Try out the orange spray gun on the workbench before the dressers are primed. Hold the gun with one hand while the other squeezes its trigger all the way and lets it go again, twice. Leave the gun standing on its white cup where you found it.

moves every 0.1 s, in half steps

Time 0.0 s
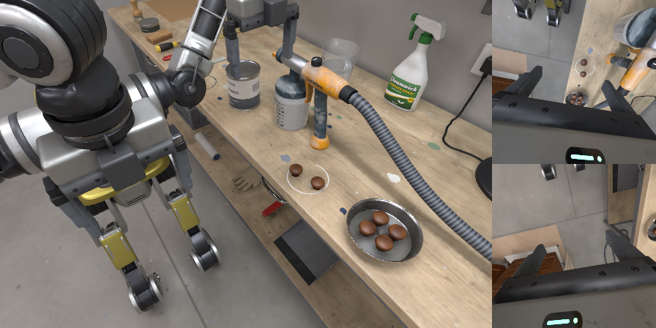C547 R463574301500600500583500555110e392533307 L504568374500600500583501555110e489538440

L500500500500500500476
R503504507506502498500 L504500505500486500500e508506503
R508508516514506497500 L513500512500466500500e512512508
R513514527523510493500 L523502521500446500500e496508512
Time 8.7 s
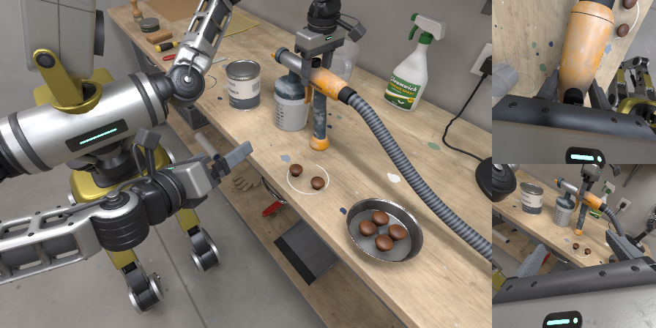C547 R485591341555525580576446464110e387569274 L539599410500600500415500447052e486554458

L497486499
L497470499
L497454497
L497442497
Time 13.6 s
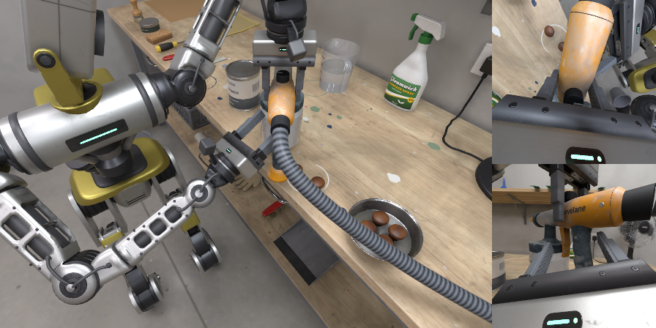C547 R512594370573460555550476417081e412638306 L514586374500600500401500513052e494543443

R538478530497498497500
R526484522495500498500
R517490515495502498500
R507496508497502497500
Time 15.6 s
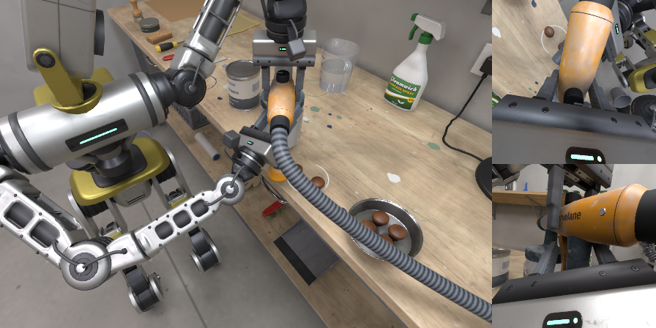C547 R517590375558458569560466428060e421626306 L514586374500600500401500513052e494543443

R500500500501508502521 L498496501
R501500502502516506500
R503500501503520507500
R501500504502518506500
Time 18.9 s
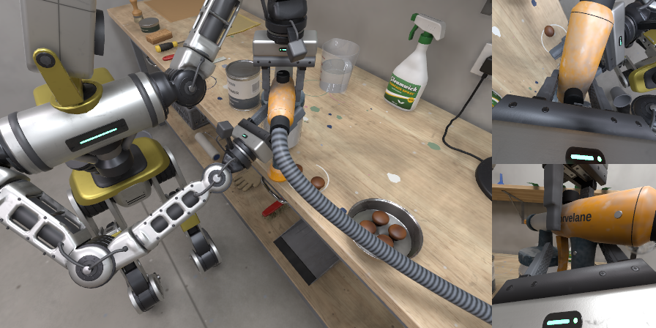C547 R518591375572460557549472418080e419633310 L514586374500600501401500513052e494543443

hold
hold
R482508488505502502500
R465518475508502503500
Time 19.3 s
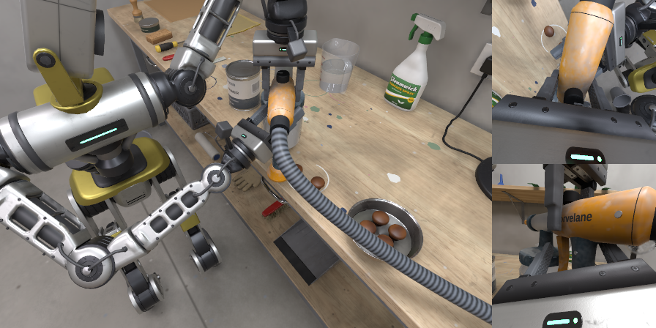C547 R517591374572460556549473417081e417635310 L514586374500600500401500513052e494543443

R449528462
R439532455503500501500 L499494503
R437534454 L504494509500498500500
R443532458 L511496517498492501500
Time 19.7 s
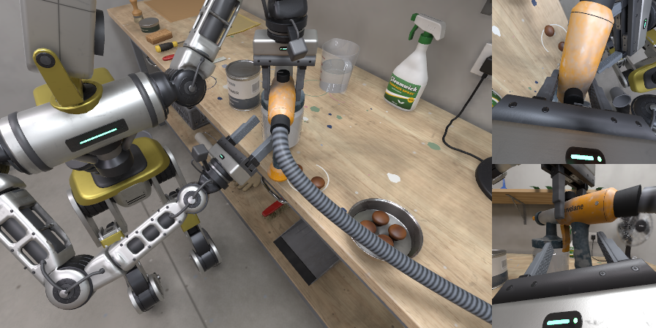C547 R505598365574459554549477416081e404642302 L514586375500600500401500512052e494543443

R455524468 L521496531498484501500
R470516479 L528496543500478500500
R486506491 L533496551500472500500
R495502498 L538496558500468500500
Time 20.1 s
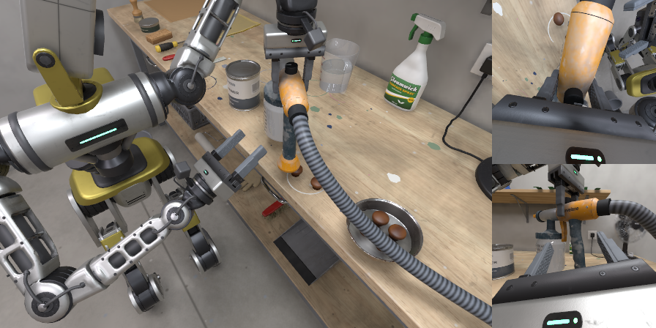C547 R498602360573459554549477416081e397645298 L520586383500600499400500495052e493547448

L543496560500466500500
L540496559500466500500
L540496559499466498500e478508520
L541496561499466498500e477504518
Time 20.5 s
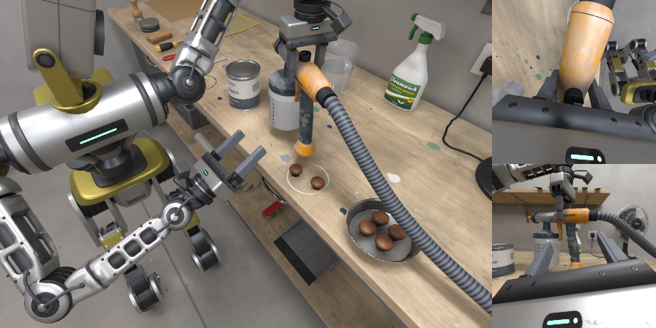C547 R498602360573459554549477416081e396645298 L530587396500600499405499470052e489550454

L541500561500466500500e482504514
L540508557500468500500e488506513
L528528545500476500500e491514516
L519542531499486498500e494518517
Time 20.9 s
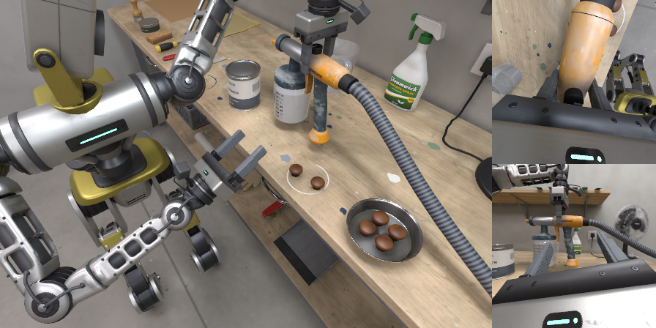C547 R498602360573459554549477416081e397645298 L538590407500600498414499449052e487552457

L508542516500494500500e496516512
L503530507500498500500e498510507
L501520502
L500512500
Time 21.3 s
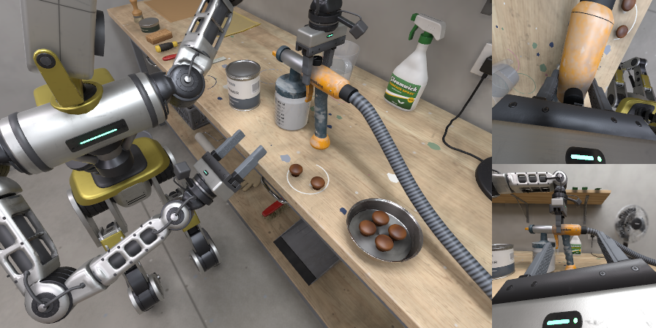C547 R498602360573459554549477416081e397645298 L539598410500600498416499447052e486555459

L498506501
hold
R500500500
hold
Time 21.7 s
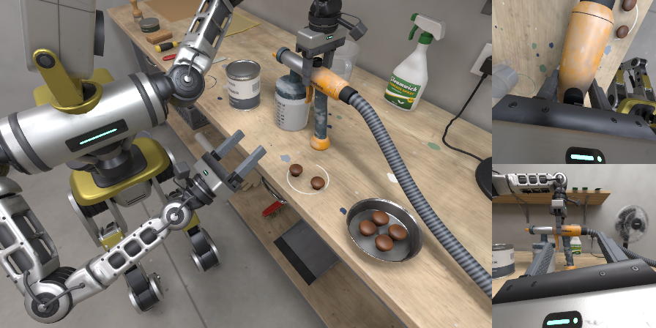C547 R498602360573459554549477416081e397645298 L539599410500600498415499447052e486555459

hold
hold
L500496500
hold
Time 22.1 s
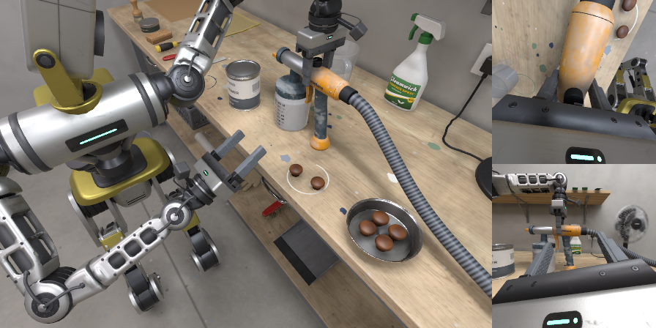C547 R498602360573459554549477416081e397645298 L539599410500600498415499447052e487555459

hold
hold
L498500501500500500534
hold
